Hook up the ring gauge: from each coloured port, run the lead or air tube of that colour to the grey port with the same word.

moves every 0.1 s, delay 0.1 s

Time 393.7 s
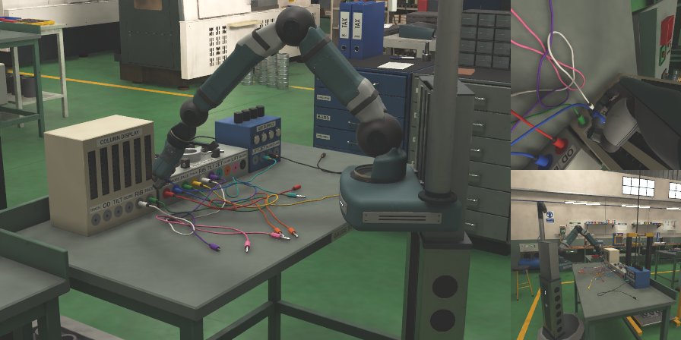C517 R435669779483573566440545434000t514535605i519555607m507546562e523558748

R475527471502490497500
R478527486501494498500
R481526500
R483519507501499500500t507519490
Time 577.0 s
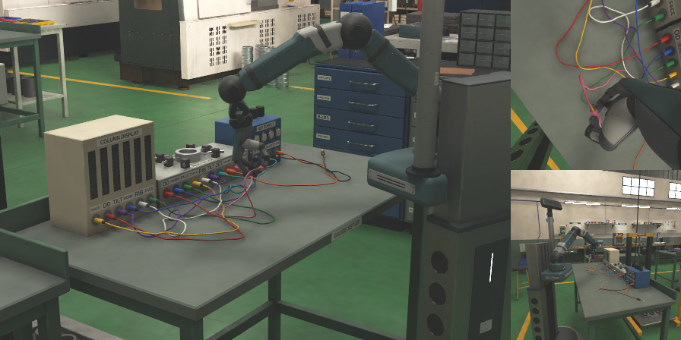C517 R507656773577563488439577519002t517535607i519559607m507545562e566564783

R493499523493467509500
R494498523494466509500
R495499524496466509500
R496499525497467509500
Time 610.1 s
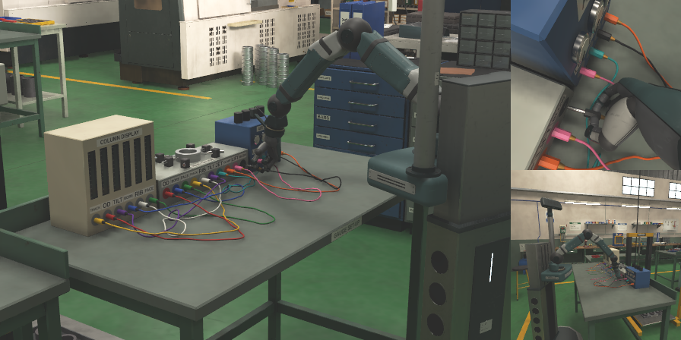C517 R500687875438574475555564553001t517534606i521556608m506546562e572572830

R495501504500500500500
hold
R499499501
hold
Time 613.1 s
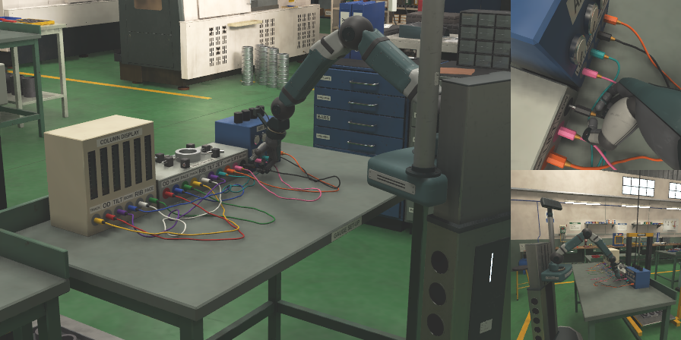C517 R499687875431570481551566555008t518531606i518565608m506543574e573570829

hold
Ri501495500
Rt500501500i500495500
Rt500501500
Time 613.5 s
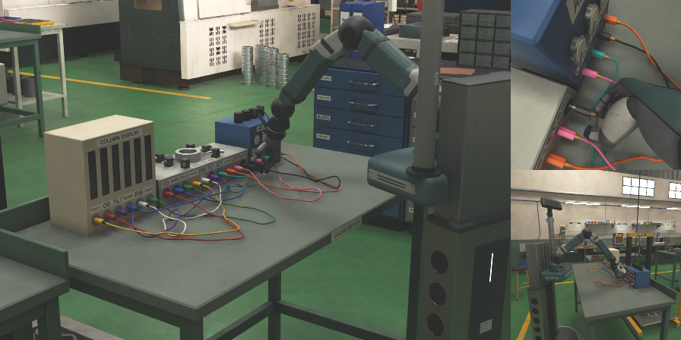C517 R499687875431570481551566555002t518535606i519560608m506543574e573570829

Rt500502500i500498500
Rt500503500
Rt500500499i500498499
Rt500504497i501494497m500500498
Rt501508495i502490495m500500497
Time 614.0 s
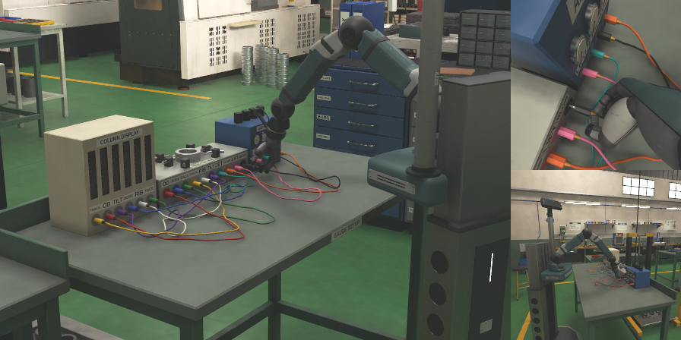C517 R499687875431570481551566555000t518537606i519556608m507543574e573570829

Rm500500497
Rt501506497i501493497m500500497
Ri501495498m500500497
Rt501504498m500500497
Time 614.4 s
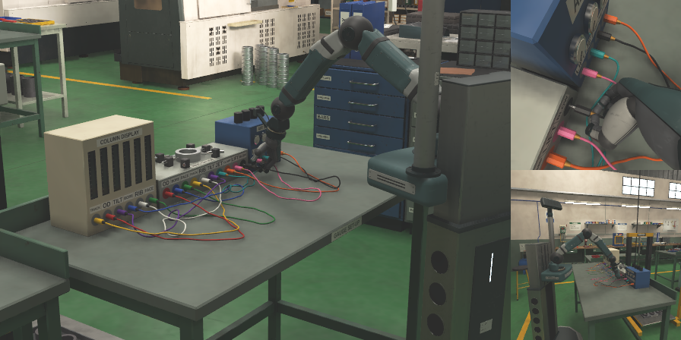C517 R499687875431570481551566555000t518538605i519553607m507543570e573570829

R497500502t500504499i500496499m500500497
R494500504t500503499i500497499m500500497
R492500506t500502499i500498499m500500497
R490500507t501501500m500501499
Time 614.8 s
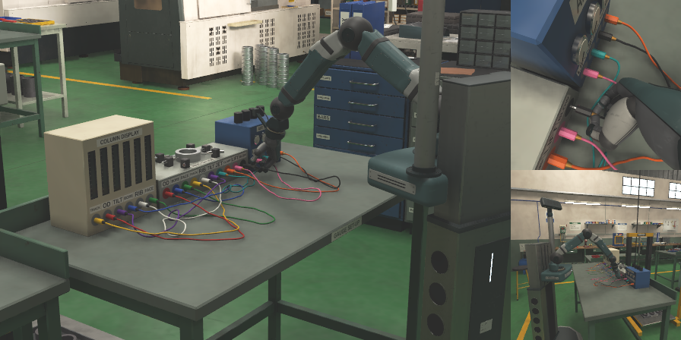C517 R498687876431570481552566555000t516537605i519554608m507543566e572571829

R489499507i500497499m500501501
R488499507m500500502
Rt505502501i501496498
R489499506t505502501i501495498
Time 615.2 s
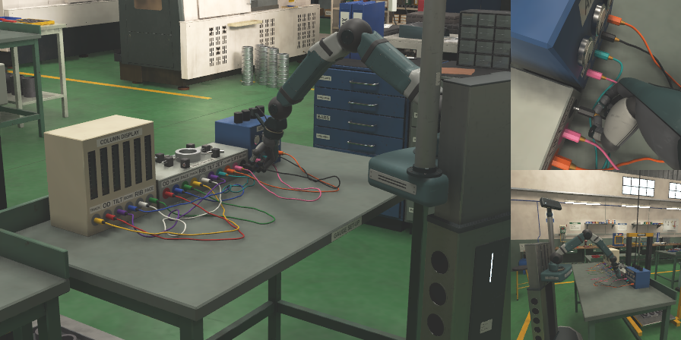C517 R497687877431570481552566555000t513538604i519555608m507544567e572572830

Rm500501499
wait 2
R494500503t504501500i501496498
R493500504m500500501
R491500505t504501501i501497499
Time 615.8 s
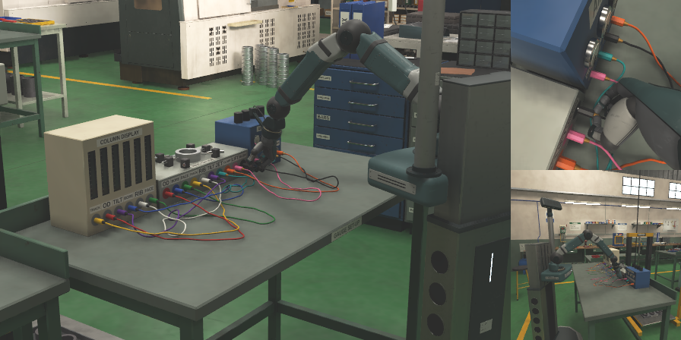C517 R496687877431570481552566555000t514538605i519555608m507544566e571573830

R491500505t504502501i500496499
Rt504503500i500495498
Rm500500499
Ri501495498m500500498
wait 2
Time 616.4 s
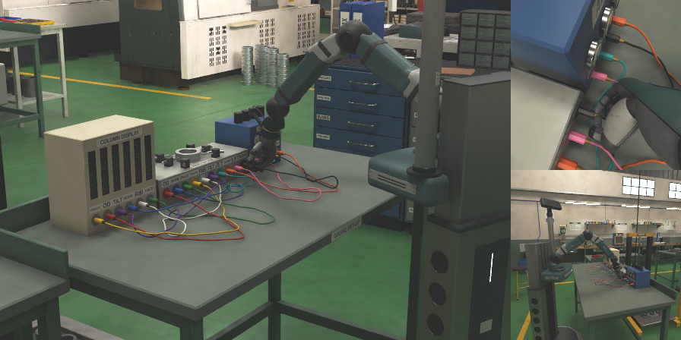C517 R495687878431570481552566555000t513537604i519554608m507544566e571574830

R496499502t504500501i500499499m500500501
R499499500t504494503i499507500m499501504
R500499500500500500500t504491503i499512500m499499507
R501499500t503490503i498512500m500499504
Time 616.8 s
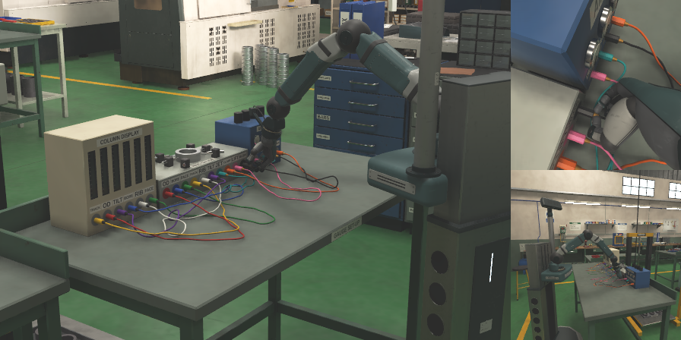C517 R495687878431570481551566555002t515535606i518558608m506545568e571573830

R502500499500500500500t501494501i499509500m500500502
Rt500498499i499505499m500500502
R500500500i500503499m500500503
hold
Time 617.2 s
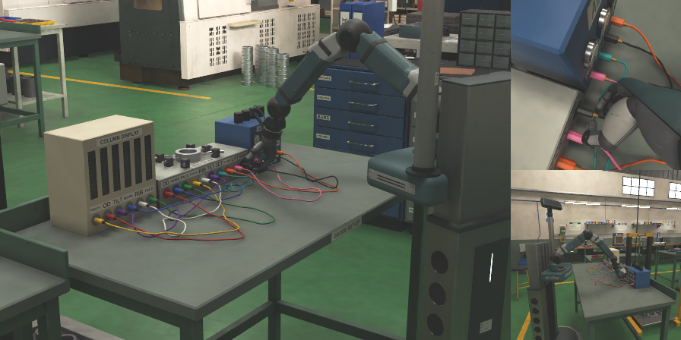C517 R496687878431570481551566555014t517527607i517569607m506544572e571572830

Rm500500502
R502499500i500500501
R509493501i500499501
R517486501
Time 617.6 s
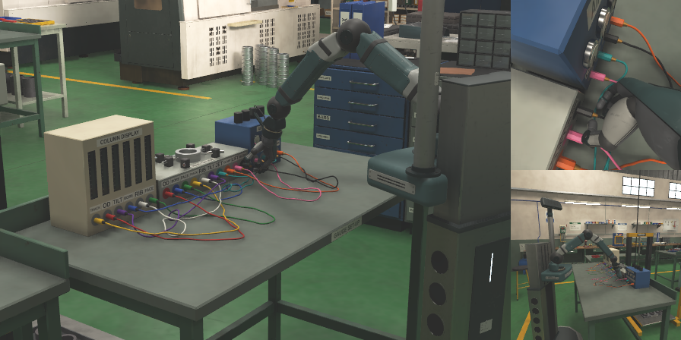C517 R496686877431570481552566555014t517527606i517569607m506544574e572572830

R524478496i500498500
R527474490500500499500
R525474487
R520480488
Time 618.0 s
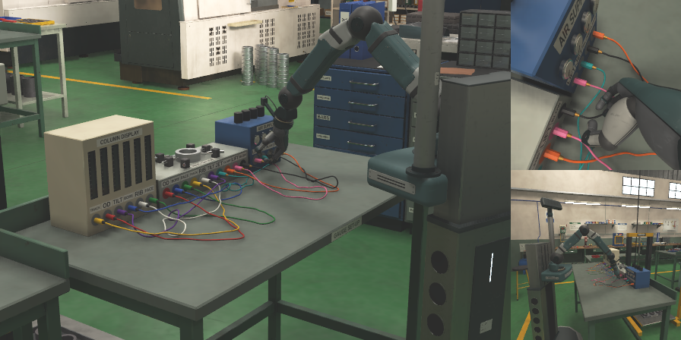C517 R506677875431570482552565555013t517527606i517567608m506544574e579563827

R511489493
R503496497
hold
hold
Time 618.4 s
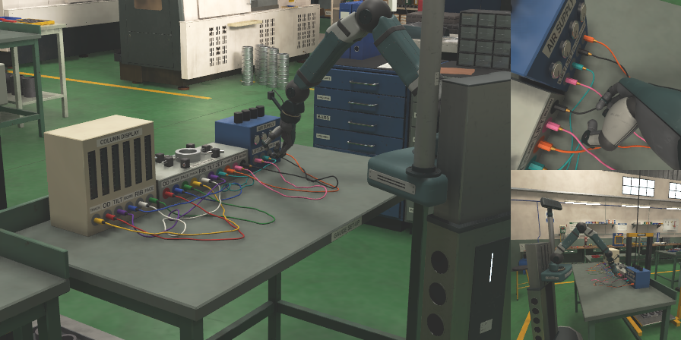C517 R510673872431570482552565555013t517527606i517567608m506544574e584557823

R508489495t499493500i499506500
R516478489t498485506i498517508
R522469485t499481514i497526517
R524466483t499474517i499531514
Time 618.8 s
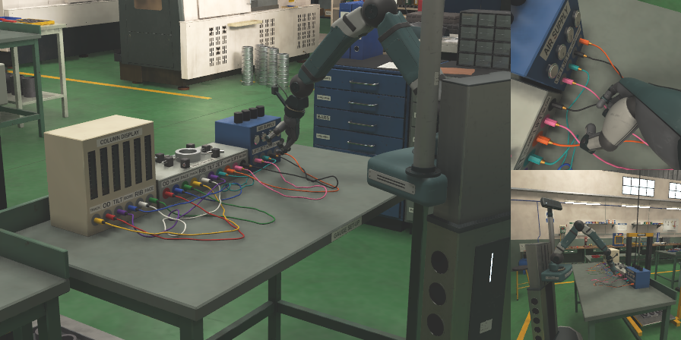C517 R515666869431570482552565555028t516518610i515578613m506544574e588554820

R524465482500500500500t502474511
R524465482i501510499
R522469484t499492499
R517475488t498497499i500501500
